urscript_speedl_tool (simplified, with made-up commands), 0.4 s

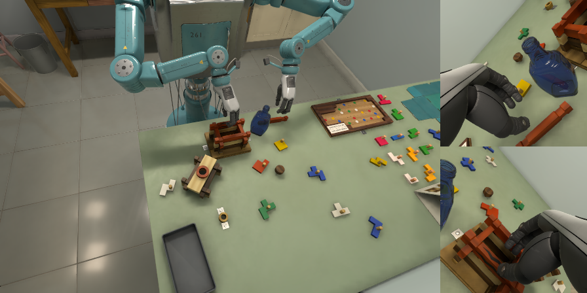R 90 628 514, 0 100 0, 43 0 -90, 26, tips 15 26 124, 24 67 126, 6 67 125. L 310 650 609, -1 100 -1, -17 1 98, 26, tips 15 -27 124, 24 -67 125, 6 -67 125. Base. Camera 761, 8 85 52, 100 -10 0

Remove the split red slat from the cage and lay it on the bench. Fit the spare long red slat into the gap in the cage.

right: speedl(in_tool([0.008, -0.005, 0.011, -0.01, -0.01, 0.29]), a=5)
right: rq_move(187)
right: set_thumb([0.000, 0.000, 0.000])
right: set_index([0.000, 0.000, 0.000])
right: set_middle([0.000, 0.000, 0.000])
left: speedl(in_tool([-0.012, 0.007, 0.122, -0.01, 0.00, -0.20]), a=5)
left: rq_move(187)
left: set_thumb([0.000, 0.000, 0.000])
left: set_index([0.000, 0.000, 0.000])
left: set_middle([0.000, 0.000, 0.000])
set_base([0.000, 0.000, 0.000])
